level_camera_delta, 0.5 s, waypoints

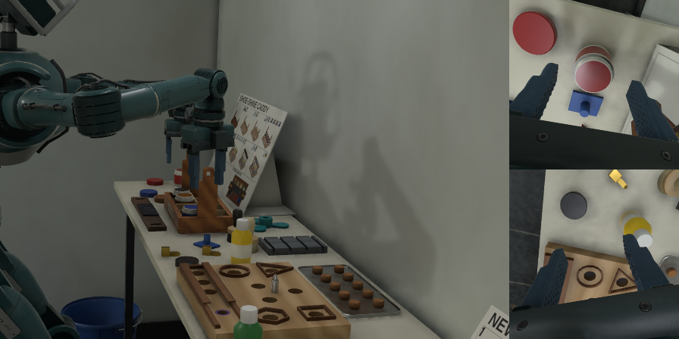R -83 387 1686, 1 100 1, 72 -1 69, 58. L -196 493 2433, -1 100 0, 96 1 27, 72. Base. Camera 574, 1 21 98, 100 -5 0

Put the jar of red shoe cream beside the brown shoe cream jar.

R500500500 L504528493500499500500 B500500500
